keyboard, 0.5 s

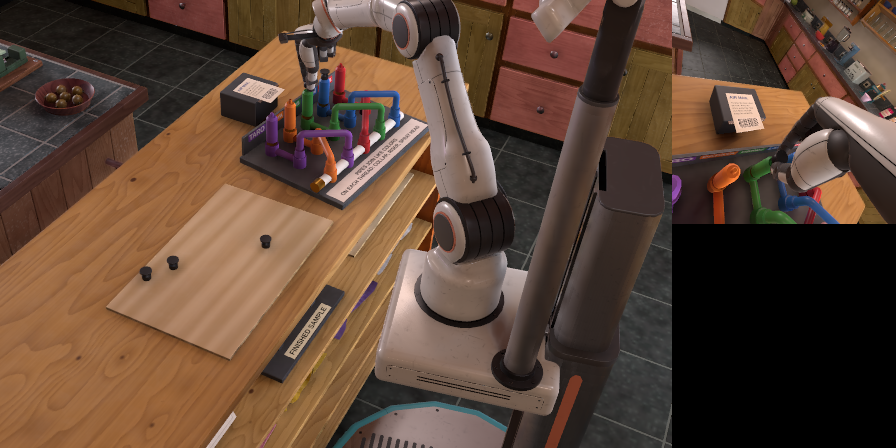R -19 1078 1794, 2 100 5, -29 -4 96, 4, tips 22 48 177, 22 84 178, 10 64 89, -14 61 80, -31 59 73. Base. Camera 1234, 3 65 76, 100 -5 0

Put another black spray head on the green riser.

> d1 f3 w1 x4 thumb 0 -4 1 index 0 4 1
